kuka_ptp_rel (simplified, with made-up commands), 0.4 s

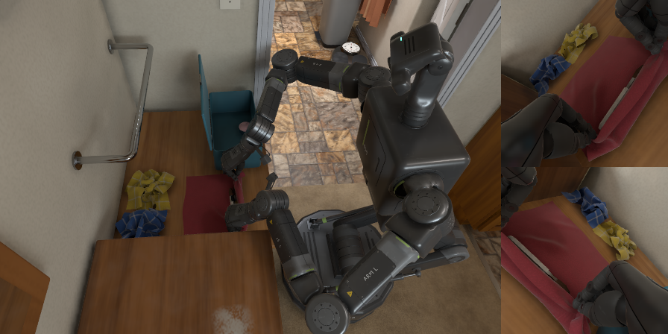R joints 81 42 -89 114 45 -69 63, 489 -112 56, -7 -2 -100, 96 26 -8, 0, tips 13 48 123, 23 47 125, 2 50 126, -13 47 121, -28 49 109. L joints 66 36 -73 115 38 -79 57, 477 79 55, -7 2 -100, -96 28 7, 0, tips 13 -49 124, 24 -52 126, 3 -48 125, -13 -47 122, -27 -49 109. Torso joints 199. Base. Camera 502 571 1021, -6 -60 -80, -100 5 3

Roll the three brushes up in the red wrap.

R: PTP_REL {A1 0.89, A2 -2.45, A3 -0.66, A4 -6.19, A5 3.83, A6 1.46, A7 -3.48}
L: PTP_REL {A1 1.03, A2 -2.04, A3 0.05, A4 -6.07, A5 2.84, A6 1.09, A7 -3.72}
L: GRIP(0.1)
